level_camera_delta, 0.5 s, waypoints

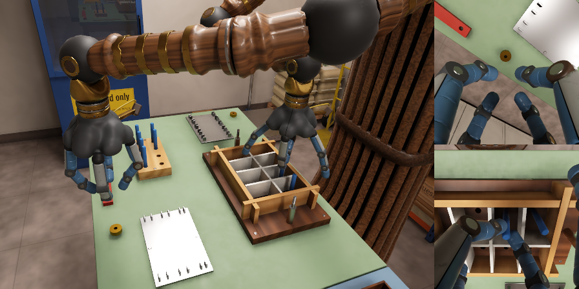R 215 518 743, 0 100 1, -41 1 -91, 6, tips 0 -13 178, 115 0 178, 0 13 179, -115 0 177. L -221 468 554, 1 100 0, 97 -1 23, 41, tips 0 30 179, 31 0 179, 0 -30 179, -31 0 179. Base. Camera 1475, 3 53 84, 100 -5 0

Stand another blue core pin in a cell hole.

R500512501500500500494t500507496i499500500m500489494r500500500 L500500500500500500499i500500500m500500500r501500500 B500500500
